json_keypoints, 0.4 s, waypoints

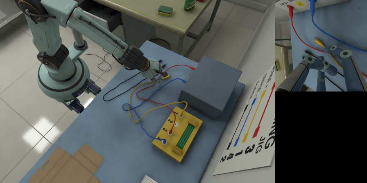R 498 219 50, 26 47 -84, -43 -73 -54, 29, tips 0 28 103, 16 9 147, -17 10 147. Base. Camera 723 -209 744, -33 37 -87, 81 58 -6
{"arm": {"points": [466.5, 162.7, 151.5, 508.1, 236.6, 63.2, 487.4, 201.3, 37.2], "thumb": [0.0, 28.3, 102.6], "index": [16.5, 9.4, 146.7], "middle": [-16.8, 9.8, 146.6]}, "base": [0.0, 0.0, 0.000]}

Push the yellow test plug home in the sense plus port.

{"arm": {"points": [483.4, 186.4, 131.6, 524.0, 261.0, 43.6, 504.1, 225.9, 17.7], "thumb": [0.0, 28.3, 102.0], "index": [16.0, 9.4, 147.0], "middle": [-16.9, 9.9, 146.6]}, "base": [-0.1, 0.0, 0.000]}
